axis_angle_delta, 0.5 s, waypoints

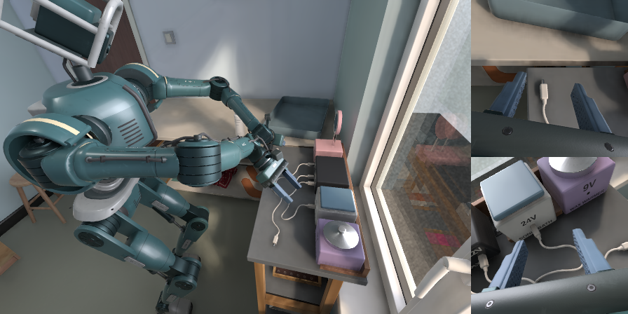R 583 -74 99, 64 -40 -65, -54 -84 -1, 60. L 569 281 65, 35 68 -64, 89 -45 1, 60. Base. Camera 472 -572 620, -9 80 -59, 99 4 -10

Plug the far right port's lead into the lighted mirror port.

right position: -7.1 -10.4 2.3; rotation: 0.03 0.08 -1.00 18.7
left position: -0.1 0.0 -0.3; rotation: 0.04 0.06 1.00 1.6
base: 0.0 0.0 0.0
